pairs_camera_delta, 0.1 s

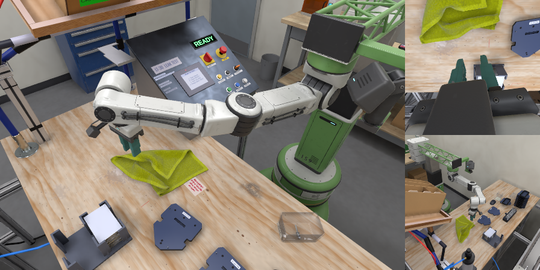R -224 44 768, -1 71 70, 80 43 -42, 30. Camera 1701, 1 -72 -70

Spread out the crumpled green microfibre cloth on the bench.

position x=+1 y=+2 z=+1 rotation rx=+0.0 ry=-1.4 rz=-1.4 grip=+11
